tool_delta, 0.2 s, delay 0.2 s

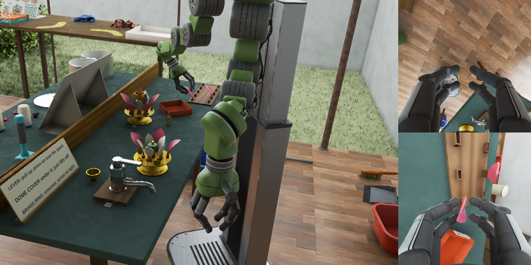R -10 727 2038, 58 81 -14, 78 -59 -19, 17, tips 18 -16 146, 18 17 146, -18 17 147, -18 -16 147. L 70 587 737, 0 100 0, -96 0 -29, 17, tips 18 16 146, 18 -16 146, -18 -16 147, -18 16 146. Base. Camera 796, 3 43 90, 100 -6 0

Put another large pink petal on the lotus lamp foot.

R499500503500500500501t500500500i500500500m500500500r500500500 L500500500500500500499t500499500i500500500m500500500r500500500 B500500500
